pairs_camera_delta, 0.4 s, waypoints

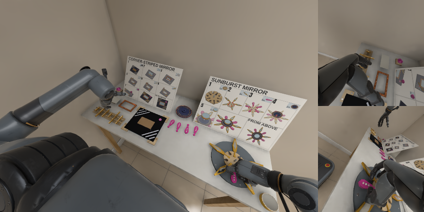R 348 314 507, -1 57 82, -75 -55 37, 11, tips 17 26 108, 25 62 109, 6 45 64, -13 42 57. L -255 -47 646, 32 1 95, 89 -35 -30, 96, tips 17 13 122, 29 -106 123, 6 -107 125, -18 -107 121. Base. Camera 612, 0 -67 -74

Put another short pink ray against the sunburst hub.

R: position x=-17 y=-61 z=-19 rotation rx=+7.7 ry=+3.1 rz=-2.1 grip=+7 thumb thumb_x=+1 thumb_y=-4 thumb_z=+0 index index_x=+1 index_y=+8 index_z=+0 middle middle_x=+0 middle_y=-1 middle_z=+10 ring ring_x=+0 ring_y=-2 ring_z=+9 | L: position x=+0 y=+0 z=+0 thumb thumb_x=+0 thumb_y=+0 thumb_z=+0 index index_x=+0 index_y=+0 index_z=+0 middle middle_x=+0 middle_y=+0 middle_z=+0 | base forward=+0 left=+0 turn_left=+0.0
